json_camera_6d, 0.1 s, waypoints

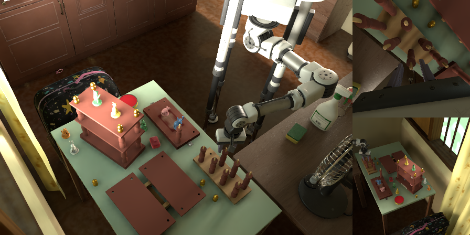R 209 133 1349, -6 61 79, -99 4 -10, 42. Base. Camera 1276, 5 -61 -79
{"arm": {"position": [0.209, 0.133, 1.349], "rotation": [0.089, 0.791, -0.606, -0.994, 0.035, -0.100], "gripper": 0.042}, "base": [0.000, 0.000, 0.000]}

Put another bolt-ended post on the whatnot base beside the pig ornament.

{"arm": {"position": [0.206, 0.163, 1.386], "rotation": [0.089, 0.790, -0.606, -0.994, 0.035, -0.100], "gripper": 0.042}, "base": [0.000, 0.000, 0.000]}
